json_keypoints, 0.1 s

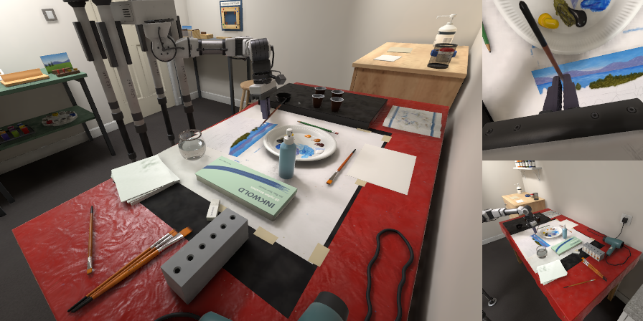R 776 30 64, 14 0 -99, 9 -100 1, 5. Base. Camera 1239 -641 417, -55 61 -56, 76 64 -4
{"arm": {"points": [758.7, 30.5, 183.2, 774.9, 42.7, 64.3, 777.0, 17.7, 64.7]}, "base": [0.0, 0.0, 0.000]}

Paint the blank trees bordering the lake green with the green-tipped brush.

{"arm": {"points": [747.0, 30.6, 191.1, 763.8, 40.3, 72.2, 765.5, 20.4, 72.5]}, "base": [0.2, 0.0, 0.000]}
